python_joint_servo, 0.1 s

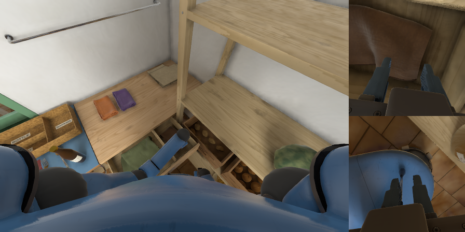R joints -11 -19 63 -2 -38 12, 209 -194 512, 10 0 -100, 0 -100 0, 21. L joints -43 5 87 -8 -91 -10, 391 -32 743, 12 8 -99, -79 -60 -14, 50. Torso joints 681. Base. Head 0 58. Camera 99 0 1592, 53 0 -85, 0 -100 0
right.servo_j([-0.196, -0.333, 1.093, -0.028, -0.662, 0.218])
right.gripper.move(0.021)
left.servo_j([-0.750, 0.095, 1.520, -0.139, -1.586, -0.179])
left.gripper.move(0.050)
torso.move(0.681)
base.move(0.000, 0.000, 0.000)
head.move(-0.001, 1.012)

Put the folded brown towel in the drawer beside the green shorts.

left.servo_j([-0.765, 0.089, 1.605, -0.171, -1.659, -0.179])
